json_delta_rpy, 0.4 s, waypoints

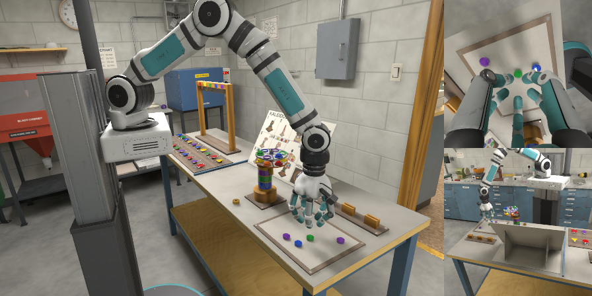R 525 -308 71, -1 0 -100, -50 87 0, 36, tips 0 -26 146, 24 -8 147, 15 21 147, -15 21 146, -24 -8 147. Base. Camera 121 -896 535, 23 92 -32, 96 -26 -6

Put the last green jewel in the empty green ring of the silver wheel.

{"arm": {"position": {"x": 0.3, "y": -1.0, "z": -21.9}, "rotation": {"roll": 0.0, "pitch": 0.1, "yaw": -0.5}, "grip": 0.16, "thumb": {"thumb_x": 0.0, "thumb_y": 3.0, "thumb_z": -1.5}, "index": {"index_x": -4.5, "index_y": 1.5, "index_z": -2.0}, "middle": {"middle_x": -2.5, "middle_y": -4.0, "middle_z": -2.0}, "ring": {"ring_x": 2.5, "ring_y": -4.0, "ring_z": -2.0}, "little": {"little_x": 4.5, "little_y": 1.5, "little_z": -2.0}}}
